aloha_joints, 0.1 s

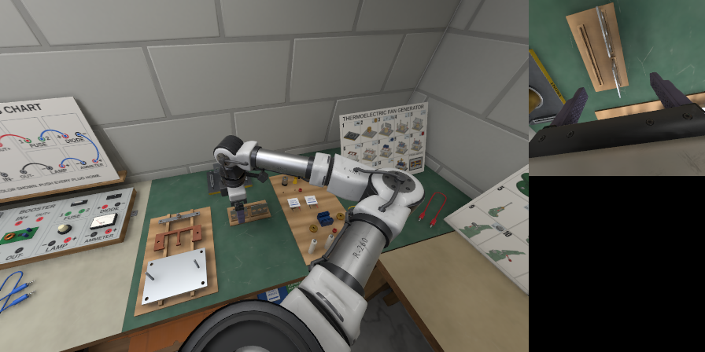R joints 58 94 -89 120 -86 89 -35, 659 13 73, 0 0 -100, -99 -12 0, 100. Torso joints 661. Base. Camera 252 -13 591, 72 -11 -69, -15 -99 0
[1.019, 1.646, -1.555, 2.096, -1.496, 1.549, -0.618, 0.91, 0.661, 0.000, 0.000, 0.000]

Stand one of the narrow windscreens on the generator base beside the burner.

[1.018, 1.631, -1.585, 2.104, -1.532, 1.527, -0.610, 0.55, 0.661, 0.000, 0.000, 0.000]
